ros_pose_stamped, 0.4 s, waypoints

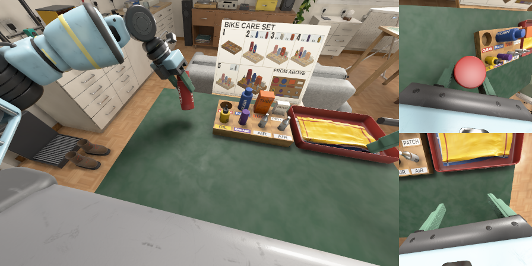R 434 -379 171, 14 1 -99, 13 -99 0, 99. L 600 154 136, 12 -46 -88, -38 -84 39, 49. Base. Head 12 52. Camera 197 16 416, 60 13 -79, 21 -98 0
right_pose: {position: {x: 0.4337, y: -0.3792, z: 0.1713}, orientation: {x: -0.996, y: -0.065, z: -0.068, w: 0.003}}
right_gripper: {position: 0.0987}
left_pose: {position: {x: 0.6001, y: 0.1540, z: 0.1362}, orientation: {x: 0.953, y: -0.177, z: 0.104, w: 0.224}}
left_gripper: {position: 0.0495}
base: {forward: 0.0000, left: 0.0000, turn_left: 0.000}
head: {pan: 0.211, tilt: 0.908}

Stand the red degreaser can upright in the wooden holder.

right_pose: {position: {x: 0.4338, y: -0.3790, z: 0.1711}, orientation: {x: -0.996, y: -0.065, z: -0.068, w: 0.003}}
left_pose: {position: {x: 0.6189, y: 0.1329, z: 0.1510}, orientation: {x: 0.890, y: -0.363, z: 0.216, w: 0.171}}
left_gripper: {position: 0.0430}
base: {forward: -0.0002, left: -0.0002, turn_left: 0.000}
